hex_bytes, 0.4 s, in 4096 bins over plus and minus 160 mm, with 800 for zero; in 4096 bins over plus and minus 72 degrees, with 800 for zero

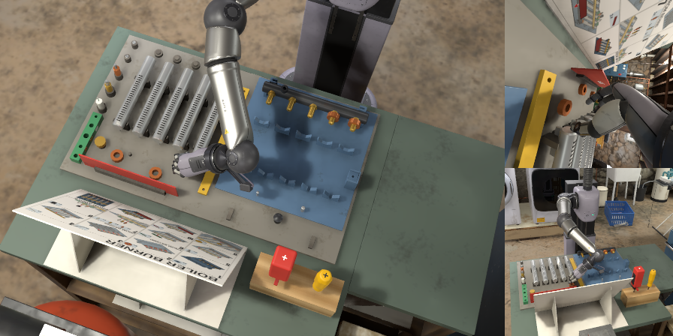R -118 1287 558, -24 79 56, -92 0 -39, 27, tips 13 12 105, 12 67 106, 5 36 62, -9 34 55. Base. Camera 1344, 2 92 39, 100 -3 0

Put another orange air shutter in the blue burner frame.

8D07F992F800800800AB3800800800800800800800800800800800800800800800
